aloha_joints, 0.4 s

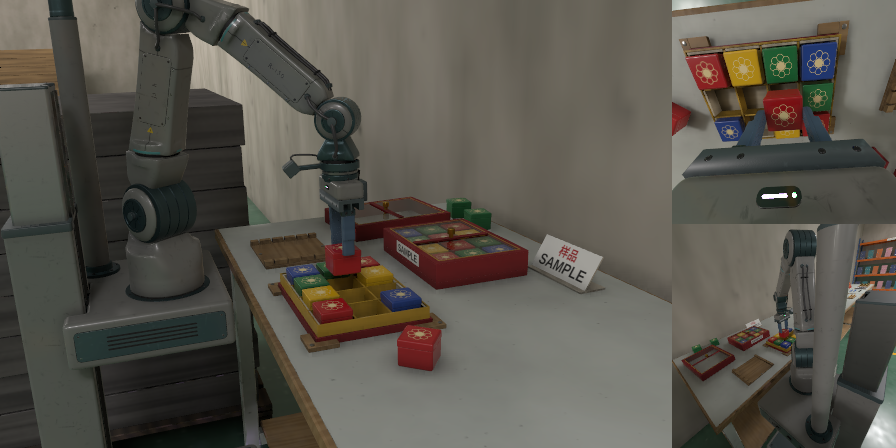R joints 55 7 21 125 -3 49 -31, 363 -212 109, 0 -1 -100, 0 100 -1, 53. Torso joints 409. Base. Camera 21 -1240 453, 29 92 -27, 95 -31 -3
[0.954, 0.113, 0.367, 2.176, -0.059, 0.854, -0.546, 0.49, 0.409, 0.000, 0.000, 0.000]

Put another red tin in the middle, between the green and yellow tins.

[1.016, 0.191, 0.437, 2.222, -0.109, 0.746, -0.502, 0.43, 0.409, 0.000, 0.000, 0.000]
